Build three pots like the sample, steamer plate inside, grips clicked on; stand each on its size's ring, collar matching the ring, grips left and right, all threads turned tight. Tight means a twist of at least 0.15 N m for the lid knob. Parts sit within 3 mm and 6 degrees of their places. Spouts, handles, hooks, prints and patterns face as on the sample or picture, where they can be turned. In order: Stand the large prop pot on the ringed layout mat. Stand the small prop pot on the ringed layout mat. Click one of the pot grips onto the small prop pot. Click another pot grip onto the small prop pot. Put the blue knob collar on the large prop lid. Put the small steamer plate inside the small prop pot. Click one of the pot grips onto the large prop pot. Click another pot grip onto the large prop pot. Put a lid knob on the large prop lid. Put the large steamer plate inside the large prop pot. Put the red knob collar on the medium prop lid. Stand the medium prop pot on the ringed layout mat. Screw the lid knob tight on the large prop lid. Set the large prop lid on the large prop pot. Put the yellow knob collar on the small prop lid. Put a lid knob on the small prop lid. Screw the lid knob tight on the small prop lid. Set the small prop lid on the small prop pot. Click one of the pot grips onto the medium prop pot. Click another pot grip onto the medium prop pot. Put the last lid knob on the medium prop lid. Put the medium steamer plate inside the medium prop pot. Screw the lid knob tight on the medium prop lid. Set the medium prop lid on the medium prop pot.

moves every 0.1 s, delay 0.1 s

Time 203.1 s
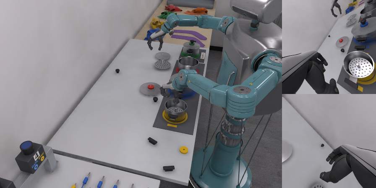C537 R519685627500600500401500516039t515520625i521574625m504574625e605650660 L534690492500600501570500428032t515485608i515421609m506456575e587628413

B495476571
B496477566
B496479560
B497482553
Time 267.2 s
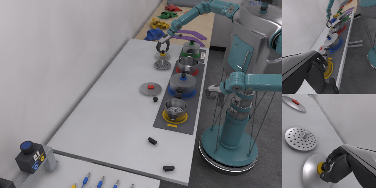C537 R541721692501600500405501468038t515520624i521573625m504574625e625639718 L590695494500600500556500417029t516483607i516423607m506456574e669636456

R500500500500472500500
R500500499500468500500
R500500499500464500500e484515490
R500499498499467501500
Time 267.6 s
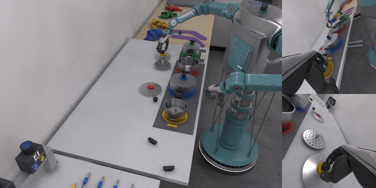C537 R541721692501600501427501432038t515520624i521573625m504574625e622643716 L590695494500600500556500417029t516483607i516423607m506456574e669636456

R500499499499481501500
hold
hold
hold
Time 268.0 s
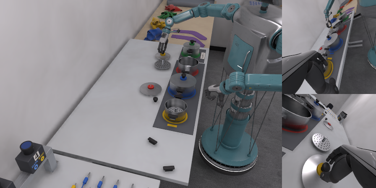C537 R541721691500600500445499417038t515520624i521573625m504574625e618647713 L590695494500600500556500417029t516483607i516423607m506456574e669635456

R499501500500492500500t500504500i500495500m500496500
R499501501501482500500t500505500
R499501501501468500500t500505500i500495500m500496500
R499500501501458500500t500504500i500495500m500496500
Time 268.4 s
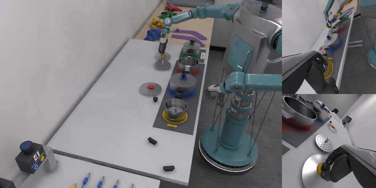C537 R541721692500600500460500408030t515524624i521569625m504570625e615649711 L590695494500600500556500417029t516483607i516423607m506456574e669635456

R500500500500463499500t500504500i500495500m500496500
R500499499500475499500t500499500i500499500m500496500
R501500500500487499500m500496501
R501500500501495500500m500496501
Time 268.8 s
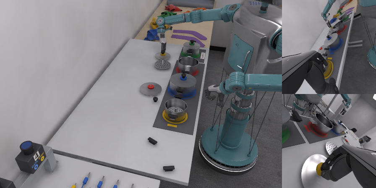C537 R541721691500600500505500400026t515525625i521567626m504565625e601655699 L590695494500600500556500417029t516483607i516423607m506456574e669635456

Rm500495500
R500500500500500500500m500494500
R500500500500501500500t500506499i500496499m500498499
R499500500500502500500t501516496i500490497m500496497
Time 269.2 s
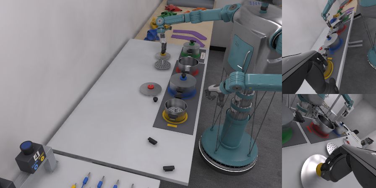C537 R541721691500600500508500400025t515524625i521566626m504561626e600655698 L590695494500600500556500417029t516483607i516423607m506456574e669635456

R500502500t501519495i500489497m500496497
R500504500500504500500t501520494i500488496m501493497
R500505500500520500500t502523493i499486495m501492497e521496521
R500504501500539500500t503528490i499483494m501491496
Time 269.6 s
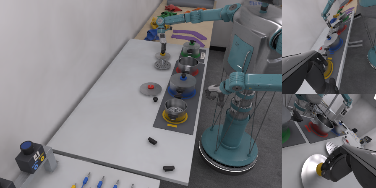C537 R541721691499600500501500400020t515527624i522564625m504561625e601655699 L590695493500600500556500417029t516483607i516423607m506456574e669635456

R501504501500549500500t504531488i499481493m500490496
R501504501500551500500t505534486i499479492m500488495
R502503500499545500500
R502504500499537500500
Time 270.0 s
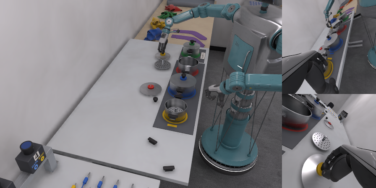C537 R541721692500600501438501421019t514528624i523563625m503561625e617648713 L590695494500600500556500417029t516483607i516423607m506456574e669635456

R502504500500532500500
R502504500500530500500
R502504500499528500500
R502504499499526499500
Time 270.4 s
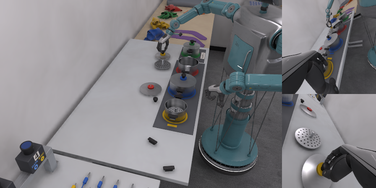C537 R541721692500600501410500457019t513528624i523563625m503561625e623641717 L590695493500600500556500417029t516483607i516423607m506456574e669635456

R501504499500525499500
R501504500500527499500t510533486i497479491
R501504500500531500500
R501504500500535500500
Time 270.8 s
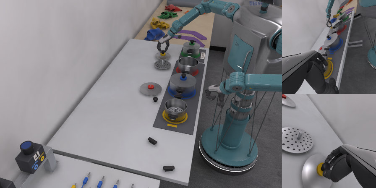C537 R541722691500600500400500493019t511528623i523563625m503561625e624639718 L590695493500600500556500417029t516483607i516423607m506456574e669635456

R500504500500540500500
R500504500500547500500
R500503500500552500500e478524485
R500503500500553500500t511533486
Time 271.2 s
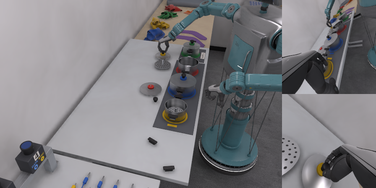C537 R541722691500600500414500551019t512528624i522563625m503561625e621644716 L590695493500600500556500417029t516483607i516423607m506456574e669635456

R500503500501553500500
R501503500501554500500
R501503499500554499500
R500503499500554499500e470521464
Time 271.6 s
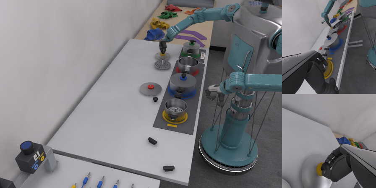C537 R541721692499600500473500596019t514528624i522564625m503560625e610655706 L590695494500600500556500417029t516483607i516423607m506456574e669636456

R501503499500550499500
R501503499501541499500
R501503499501529499500
R501503499501515500500
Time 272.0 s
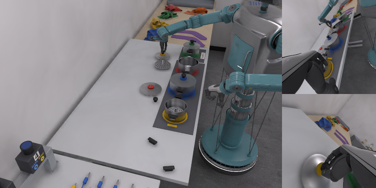C537 R541721691500600500537500593019t515528624i522564625m503560625e600662693 L590695493500600500556500417029t516483607i516423607m506456574e669635456

R500503500500506500500
hold
hold
hold
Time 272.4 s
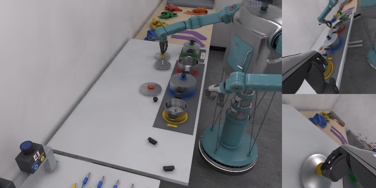C537 R541721691500600500545500589019t515528624i522564625m503560625e598663690 L590695493500600500556500417029t516483607i516423607m506456574e669635456

R500497500
R500489500
R499473500t506531488i498479492m502492496e497480509
R500460499500499501500t502524492i498483494m501495498e495463515
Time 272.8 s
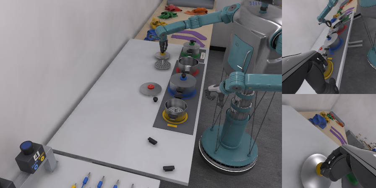C537 R541719691500600500545500589018t520528624i521564625m503558624e598662691 L590695494500600500556500417029t516483607i516423607m506456574e669635456

R501457497500496500500t501525491i499482494e495458515
R502462493500493500500t499528489i500479492m501494497e496463511
R502470484500488499500t499531487i500477491m501493496e499472508
R504477475500483499500t499532486i500475490m501492496e499480504
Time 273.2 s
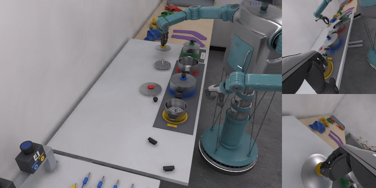C537 R541702689499600500538500593018t521528624i520565625m504559625e596647696 L590695494500600500556500417029t516483607i516423607m506456574e669635456

R505482469500481499500e499485502
R505483468499481500500t498532487e498487500
R504485467499480500500e497490498
R504486467500480500500e495489496
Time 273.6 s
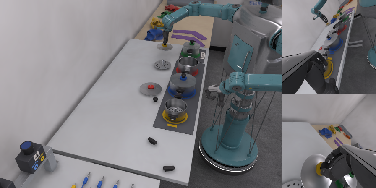C537 R543694676500600500511500599019t518528624i523565625m505560625e595640697 L590695494500600500556500417029t516483607i516423607m506456574e669636456

R504486466500480500500e493490493
R504486466499481500500e494488494
R505487466499481500500e493485492
R505488467500480499500e492482490
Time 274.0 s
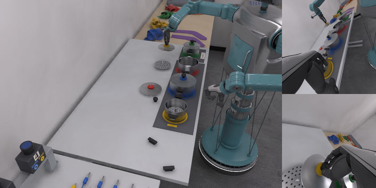C537 R545688662499600500482500598019t516528624i523564625m505561625e593635695 L590695494500600500556500417029t516483607i516423607m506456574e669635456

R505487466500480499500e492479489
R505487466500481500500e492479488
R505488466499481500500e493477487
R504489469499482500500e494478487
